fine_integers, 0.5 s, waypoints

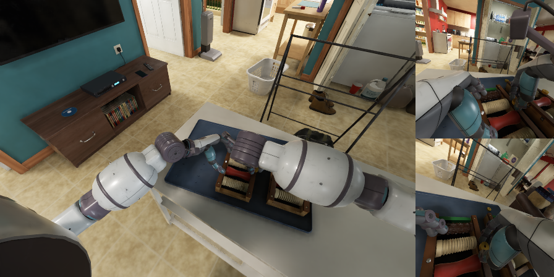R 585 -14 856, -3 3 -100, 80 -60 -4, 14, tips 21 41 152, 35 76 154, 8 75 154. L 584 106 859, 1 -67 -74, -99 7 -8, 84, tips 22 -6 153, 34 -110 155, 9 -110 154. Camera 169 28 1472, 61 23 -76, 36 -93 0
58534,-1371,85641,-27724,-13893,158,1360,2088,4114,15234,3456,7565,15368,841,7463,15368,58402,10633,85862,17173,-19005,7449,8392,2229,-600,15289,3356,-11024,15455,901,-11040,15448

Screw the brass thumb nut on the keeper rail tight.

58687,-1471,86014,-26589,-16100,419,1856,2089,3817,15183,3468,7890,15380,829,7684,15389,58407,10634,85297,17175,-19132,7525,8517,1347,-424,15201,3353,-11098,15455,916,-10980,15453
